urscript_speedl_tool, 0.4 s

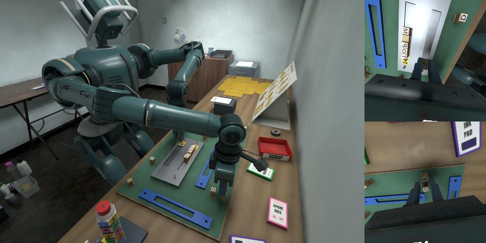R 113 440 354, 1 100 0, -31 0 -95, 26. L -24 422 590, 0 100 0, -90 0 44, 16. Base. Camera 511, -1 51 86, 100 2 0

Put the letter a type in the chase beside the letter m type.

speedl(in_tool([0.002, 0.001, 0.041, 0.00, 0.00, 0.00]), a=5) # right
rq_move(195) # right
speedl(in_tool([-0.003, 0.004, 0.049, 0.14, -0.02, 0.00]), a=5) # left
rq_move(255) # left
set_base([0.000, 0.000, 0.000])
